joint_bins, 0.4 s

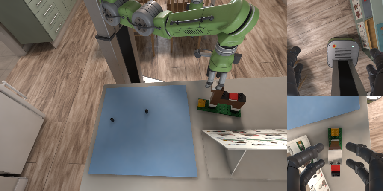R joints 13 5 74 33 123 144 12, 554 -304 1059, 0 0 -100, -15 99 0, 40, tips 18 -28 146, 18 28 146, -18 30 147, -18 -30 147. L joints -15 -47 80 77 124 143 -131, 370 118 987, 0 0 -100, 0 -100 0, 126, tips 18 74 147, 18 -74 147, -18 -74 147, -18 74 147. Torso joints 815. Base. Camera 526 -744 1565, -33 46 -83, 90 42 -13

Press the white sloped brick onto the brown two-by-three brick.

128 129 128 127 127 129 127 67 128 132 128 128 125 128 128 123 128 128 133 128 128 128 128 128 128 128 128 255 128 128 128 128 128 128 128 128 128 128 128 128 128 128 128 128
